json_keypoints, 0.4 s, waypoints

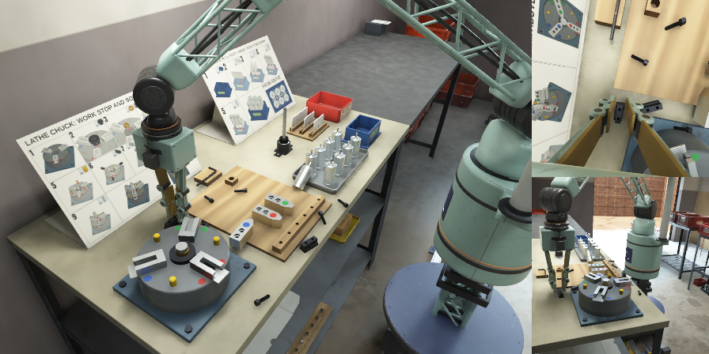R 719 624 36, -1 0 -100, -100 -8 1, 24. Base. Camera 94 1133 701, 45 -67 -58, -83 -56 1
{"arm": {"points": [720.1, 623.8, 156.3, 741.2, 625.5, 36.1, 697.4, 622.0, 36.4]}, "base": [0.0, 0.0, 0.000]}

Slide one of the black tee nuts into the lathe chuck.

{"arm": {"points": [719.3, 623.4, 156.2, 729.3, 624.6, 36.3, 709.4, 622.9, 36.2]}, "base": [-0.1, -0.1, 0.000]}
